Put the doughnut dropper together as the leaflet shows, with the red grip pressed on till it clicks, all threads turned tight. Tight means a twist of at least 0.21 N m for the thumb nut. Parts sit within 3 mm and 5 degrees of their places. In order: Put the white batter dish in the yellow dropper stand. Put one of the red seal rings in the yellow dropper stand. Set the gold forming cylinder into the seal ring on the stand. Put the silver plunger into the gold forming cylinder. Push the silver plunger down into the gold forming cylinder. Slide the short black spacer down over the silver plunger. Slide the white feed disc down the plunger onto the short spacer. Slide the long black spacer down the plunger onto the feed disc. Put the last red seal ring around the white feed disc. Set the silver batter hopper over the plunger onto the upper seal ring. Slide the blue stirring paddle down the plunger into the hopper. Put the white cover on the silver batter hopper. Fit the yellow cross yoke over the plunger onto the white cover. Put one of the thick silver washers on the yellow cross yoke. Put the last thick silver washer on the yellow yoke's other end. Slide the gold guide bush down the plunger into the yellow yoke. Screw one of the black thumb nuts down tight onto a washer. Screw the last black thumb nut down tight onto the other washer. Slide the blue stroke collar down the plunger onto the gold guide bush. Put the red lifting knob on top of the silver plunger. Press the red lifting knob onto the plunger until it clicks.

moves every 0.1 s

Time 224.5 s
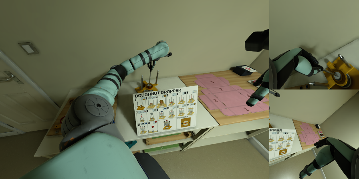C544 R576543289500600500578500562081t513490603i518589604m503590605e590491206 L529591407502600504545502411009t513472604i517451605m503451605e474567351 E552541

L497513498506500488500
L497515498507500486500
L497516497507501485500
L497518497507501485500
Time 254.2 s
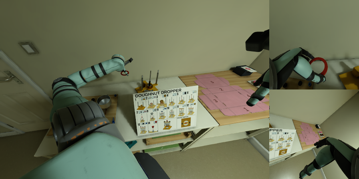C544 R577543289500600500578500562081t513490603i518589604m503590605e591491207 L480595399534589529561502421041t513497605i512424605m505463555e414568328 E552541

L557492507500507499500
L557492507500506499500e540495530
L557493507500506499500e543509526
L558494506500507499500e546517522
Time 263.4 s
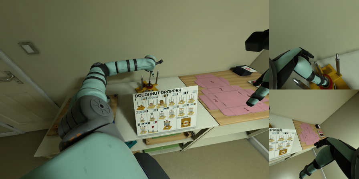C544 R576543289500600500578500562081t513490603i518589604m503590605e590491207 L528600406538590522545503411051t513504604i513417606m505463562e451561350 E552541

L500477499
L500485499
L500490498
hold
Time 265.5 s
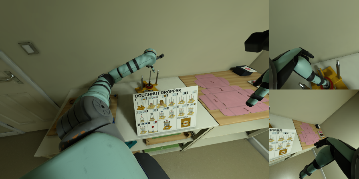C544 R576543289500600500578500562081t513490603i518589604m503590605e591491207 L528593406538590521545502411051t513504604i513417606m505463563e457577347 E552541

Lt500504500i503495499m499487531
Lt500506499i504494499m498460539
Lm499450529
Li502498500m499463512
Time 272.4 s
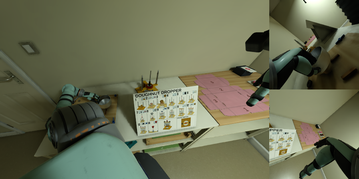C544 R577543289500600500578500562081t513490603i518589604m503590605e591491207 L418639364532595504406533489010t513472604i517449605m504450605e409597297 E552541

Lt500496500i500504500m500505500
Lt500496500i500505500m500505500
Lt500496500i500505500m500499500
Lt500496500i500505500
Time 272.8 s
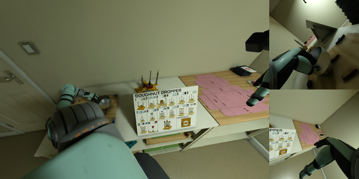C544 R577543289500600500578500562081t513490603i518589604m503590605e591491207 L418639364532595504406533489001t513468604i517454605m504454606e408597297 E552541

Lt500496500i500504500
Lt500499499i500503499m500502499
Lt500495498i500506497m500504499
Lt501490496i499508496m500506498
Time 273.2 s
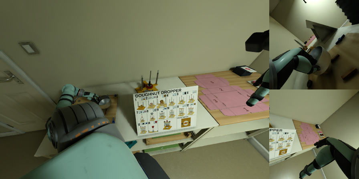C544 R577543289500600500578500562081t513490603i518589604m503590605e591491207 L418639364532595504406532489000t513468605i518457606m504454605e408597297 E552541

Lt501487495i499506497
Li500504497m500502499
hold
Lt502488496i500505497
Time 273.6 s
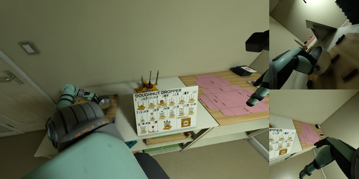C544 R577543289500600500578500562081t513490603i518589604m503590605e591491207 L418639364532595504406532489000t513466604i518456605m503455605e409597297 E552541

hold
hold
L500492499t501491496i499507497m500504498
L500486499
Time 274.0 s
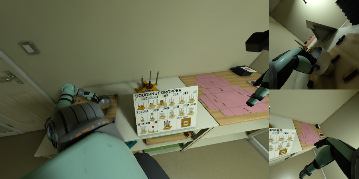C544 R577543289500600500578500562081t513490603i518589604m503590605e591491207 L418638364532595504406532489000t513466604i518456605m503454605e408597296 E552541

L500485499
L501487499
L501490499
L500493499
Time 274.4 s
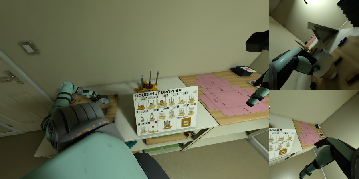C544 R577543289500600500578500562081t513490603i518589604m503590605e591491207 L418634364532595504406532489000t513466603i518455605m503454605e406595295 E552541

hold
hold
hold
hold
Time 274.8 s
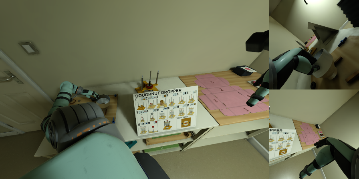C544 R577543289500600500578500562081t513490603i518589604m503590605e591491207 L418633364532595504406532489000t513466603i518455605m503454605e406595295 E552541

hold
L500503498
L500508498
L500508499
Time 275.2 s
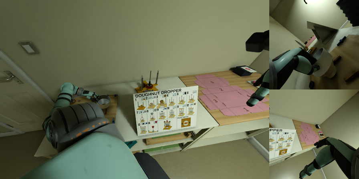C544 R577543289500600500578500562081t513490603i518589604m503590605e591491207 L418636364532595504406532489000t513466603i518456605m503454605e407596296 E552541

L501507499
L501505499
L500503499
hold
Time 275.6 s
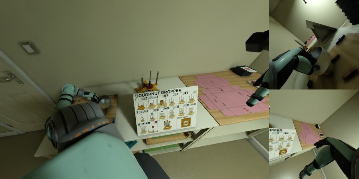C544 R577543289500600500578500562081t513490603i518589604m503590605e591491207 L418639364532595504406533489000t513466603i518456605m503454605e408597297 E552541

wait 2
Lt501496499i500503499m500502499
Lt501500500i500501500m500501500
Lt500501500i500499500m500499500
Lt500501500i500498500m500498500
Lt500502500i500497500m500497500
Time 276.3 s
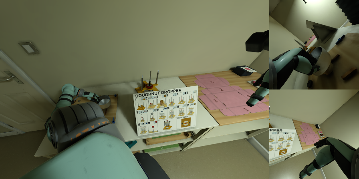C544 R577543289500600500578500562081t513490603i518589604m503590605e591491207 L418639364532595504406533489001t513468604i518455605m503453605e408597297 E552541

Lt500502500i500497500m500497500
Lt500510500i500490500m500491500
Lt500511500i500490500m500491500
Lt500508500
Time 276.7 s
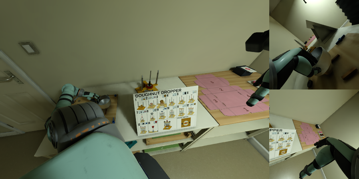C544 R577543289500600500578500562081t513490603i518589604m503590605e591491207 L418639364532595504406533489017t513476604i518447605m503446605e408597297 E552541

Lt500503500i500496500
Li500498500
hold
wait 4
L501494499
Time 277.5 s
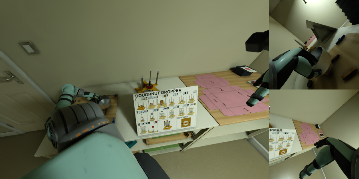C544 R577543289500600500578500562081t513490603i518589604m503590605e591491207 L418639364532595504406533489024t513479604i518442605m503443605e408597297 E552541

L501487499
L500484499
L500486499
L500489499
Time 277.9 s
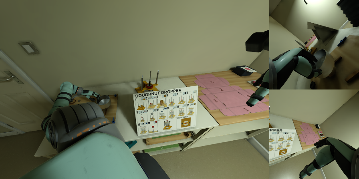C544 R577543289500600500578500562081t513490603i518589604m503590605e591491207 L418634364532595504406532489024t513479604i518442605m503443605e406595296 E552541

L500492499
L501495499
hold
hold
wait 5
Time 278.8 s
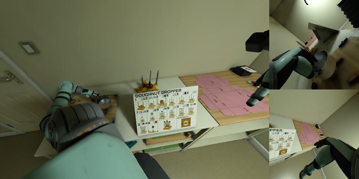C544 R577543289500600500578500562081t513490603i518589604m503590605e591491207 L418632364532595504406533489024t513479604i518442605m503443605e406594295 E552541

hold
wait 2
L498506498
L496513497
L498513498e507508504
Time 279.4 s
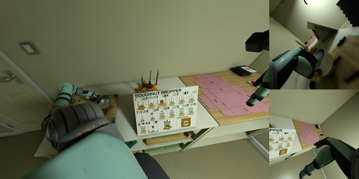C544 R577543289500600500578500562081t513490603i518589604m503590605e591491207 L417636364533594504406533489024t513479604i518442605m503443605e406595296 E552541

L500510499
L500507499
L500503499
L500500499
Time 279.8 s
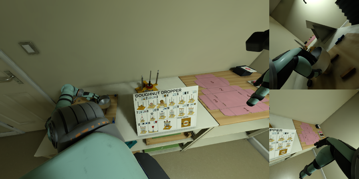C544 R577543289500600500578500562081t513490603i518589604m503590605e591491207 L417639364532595504406533489024t513479604i518442605m503443605e408597297 E552541

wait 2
Lt500496500i500505500m500504500
hold
Lt500496500i500505500m500504500
Lt500497500i500505500m500504500
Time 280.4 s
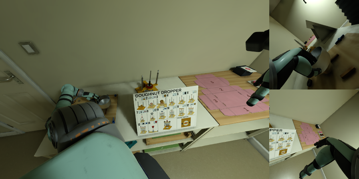C544 R577543289500600500578500562081t513490603i518589604m503590605e591491207 L417639364532595504406533489016t513475604i518447605m503446605e408597297 E552541

Lt499497500i500505500m500504500
Lt499497500i500505500m500504500
Lt500497500i500505500m500505500
Lt500497500i500505500m500505500
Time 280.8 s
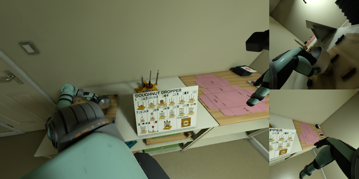C544 R577543289500600500578500562081t513490603i518589604m503590605e591491207 L417639364532595504406533489008t513472604i518452606m503451605e408597297 E552541

Lt500496500i500506500m500505500
Li500500499m501505500
Lt500496500i500499499m501504500
Lt500496501m500501500
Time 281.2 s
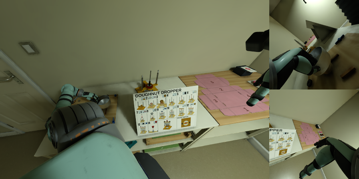C544 R577543289500600500578500562081t513490603i518589604m503590605e591491207 L417639364532595504406533489001t513469604i518455605m504456606e408597297 E552541

Lt500497499i500505499m500502499
Lt501494497i499508498m500503497
Lt501491495i499510497m500506496
Lm500505497
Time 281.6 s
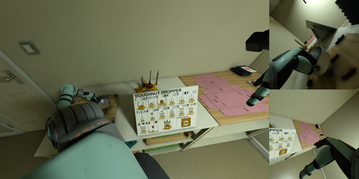C544 R577543289500600500578500562081t513490603i518589604m503590605e591491207 L417639364532595504406532489000t513468604i518457605m503456605e408597297 E552541

Lt501490497i499507498
Lt501490497m501504499
hold
hold
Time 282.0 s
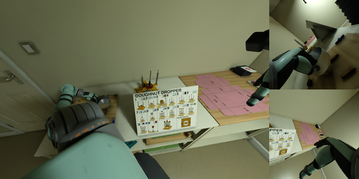C544 R577543289500600500578500562081t513490603i518589604m503590605e591491207 L417639364532595504406532489000t513467604i517457606m504457605e408597297 E552541

hold
L500492499
L500486498
L500486498
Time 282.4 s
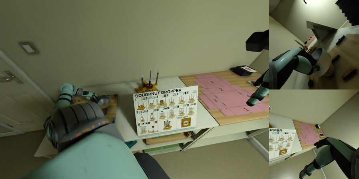C544 R577543289500600500578500562081t513490603i518589604m503590605e591491207 L417637364532595504406532489000t513468604i517457606m504457605e407596296 E552541

L501488499
L501491499
L500493499
L500495499
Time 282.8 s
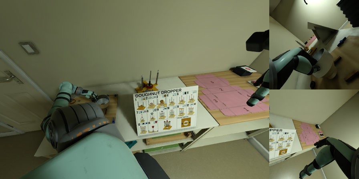C544 R577543289500600500578500562081t513490603i518589604m503590605e591491207 L417633364532595504406532489000t512468604i517457606m504456606e406595295 E552541

hold
hold
hold
hold
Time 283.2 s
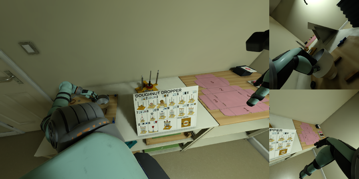C544 R577543289500600500578500562081t513490603i518589604m503590605e591491207 L417633364532595504406532489000t512468604i517457606m504456606e406595295 E552541

hold
L500503498
L501508498
L501508499
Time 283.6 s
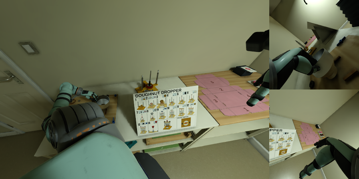C544 R577543289500600500578500562081t513490603i518589604m503590605e591491207 L417635364532595504406532489000t512468604i517457606m504456606e407596296 E552541

L500507499
L500505499
L501502499
L501500499
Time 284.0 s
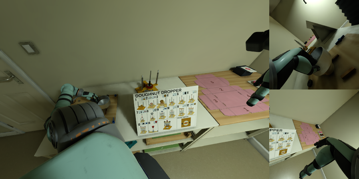C544 R577543289500600500578500562081t513490603i518589604m503590605e591491207 L417638364532595504406533489000t512468604i517458605m504456606e408597296 E552541

L500499499
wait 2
Lt501492497i500505498m500503498
Lt500497499i500502499m500501499
Lt500501500i500499500m500499500
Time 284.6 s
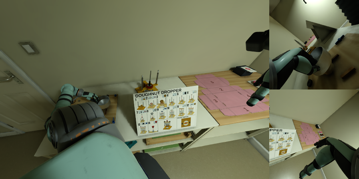C544 R577543289500600500578500562081t513490603i518589604m503590605e591491207 L417639364532595504406532489000t512468604i517458605m504456605e408597296 E552541

Lt500501500i500498500m500499500
Lt500502500i500498500m500498500
L501499499t500502500i500497500m500497500
Lt500506500i500493500m500493500
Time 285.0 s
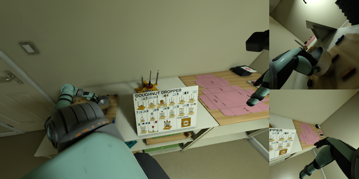C544 R577543289500600500578500562081t513490603i518589604m503590605e591491207 L417639364532595504406533489003t512471604i517456605m504454606e408597296 E552541

Lt500512500i500487500m500488500
L500498499t500510500
Lt500504500
hold
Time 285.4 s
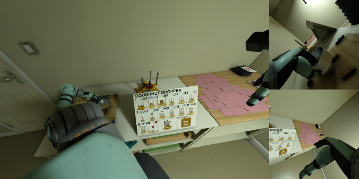C544 R577543289500600500578500562081t513490603i518589604m503590605e591491207 L417639364532595504406533489025t512481604i517444605m504443606e408597296 E552541

hold
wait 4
L500497499
L500491499
L500484499
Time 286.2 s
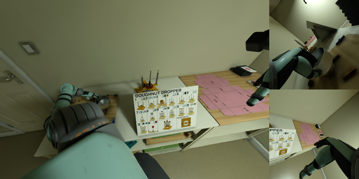C544 R577543289500600500578500562081t513490603i518589604m503590605e591491207 L417636364532595504406532489025t512480604i517443605m504442606e407596296 E552541

L501484499
L501488498
L500491498
L500494499
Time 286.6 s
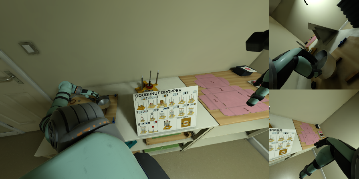C544 R577543289500600500578500562081t513490603i518589604m503590605e591491207 L417632364532595504406532489025t512480604i517443605m504442606e406594295 E552541

L500496499
hold
hold
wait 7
L499506498
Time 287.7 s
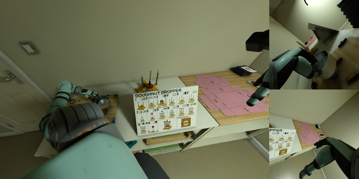C544 R577543289500600500578500562081t513490603i518589604m503590605e591491207 L417632364532595504406532489025t512480604i517443605m504442606e405594295 E552541

L497514496
L498514497
L499510499
L500506499
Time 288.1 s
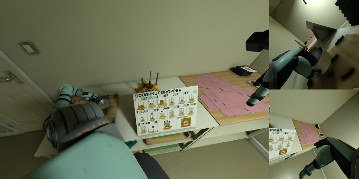C544 R577543289500600500578500562081t513490603i518589604m503590605e591491207 L416638363532595504406533489025t512480604i517443605m504442606e407596296 E552541

L500503499
hold
L501499499
hold
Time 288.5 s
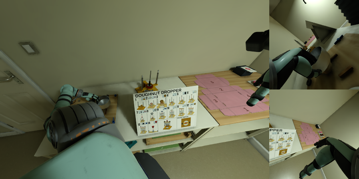C544 R577543289500600500578500562081t513490603i518589604m503590605e591491207 L416639363532595504406533489025t512480604i517443605m504442606e408597296 E552541

hold
L500498499t500497500i500503500m500503500
Lt500494500i500505500m500506500
Li500505500
Lt500495500i500505500m500506500
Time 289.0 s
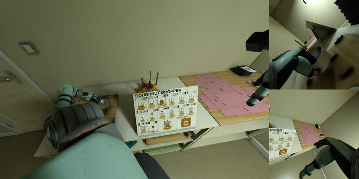C544 R577543289500600500578500562081t513490603i518589604m503590605e591491207 L416639363532595504406533489015t512475604i517447605m504447606e408597296 E552541

Lt500496500i500505500m500506500
Lt500496500i500505500m500506500
Lt500496500i500506500m500506500
Lt500496500i500506500m500502499
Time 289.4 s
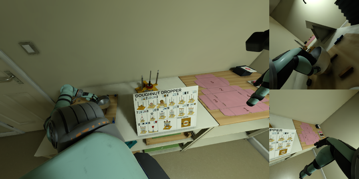C544 R577543289500600500578500562081t513490603i518589604m503590605e591491207 L416639363532595504406533489004t512470604i517453606m504453606e408597296 E552541

Lt500495500i500506500m500500499
Lt500495500
Lt500498500i500503499m500501500
Lt501496498i500505498m500502499
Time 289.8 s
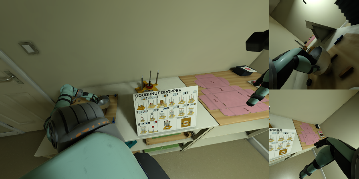C544 R577543289500600500578500562081t513490603i518589604m503590605e591491207 L416639363532595504406532489001t512468605i518455606m504453605e408597296 E552541

Lt501492497i499508497m500504499
Lt501488495i499509496m500504498
Lt501489496
L500497499i500509497
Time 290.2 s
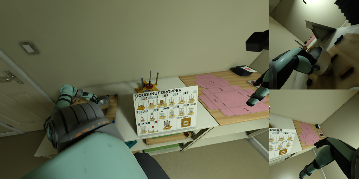C544 R577543289500600500578500562081t513490603i518589604m503590605e591491207 L416639363532595504406532489000t513467604i517457605m504455605e408597296 E552541

L500492499
L500486499
L500485498
L500487498
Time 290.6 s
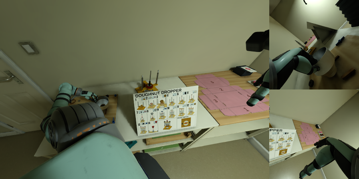C544 R577543289500600500578500562081t513490603i518589604m503590605e591491207 L416635363532595504406532489000t511468604i519457606m504453605e406595295 E552541

L501491499
L501493499
hold
Lt504488496m500505498
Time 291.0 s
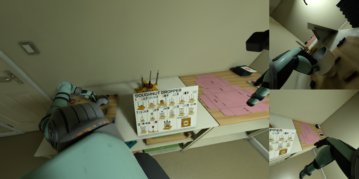C544 R577543289500600500578500562081t513490603i518589604m503590605e591491207 L416633363532595504406532489000t511468604i519457606m504453605e405594295 E552541

hold
hold
hold
L507486496499499499500e499501495
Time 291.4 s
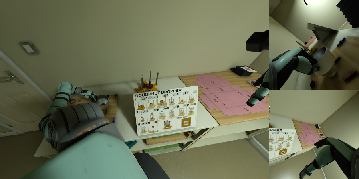C544 R577543289500600500578500562081t513490603i518589604m503590605e591491207 L417633363532595504406532489000t512468604i519457606m504454606e405594295 E552541

L516473494498498499500
L527466495499495499500
L536462498499491498500
L541462501499489497500
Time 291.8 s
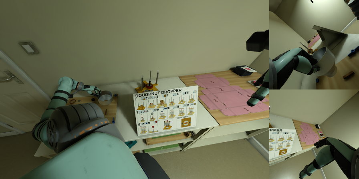C544 R577543289500600500578500562081t513490603i518589604m503590605e591491207 L430618362532595505408533479000t512468604i519457606m504454606e404594288 E552541

L542463503500490497500
L542464505500490497500e504505501
L543464505500490497500t505487496
L543464505500490497500
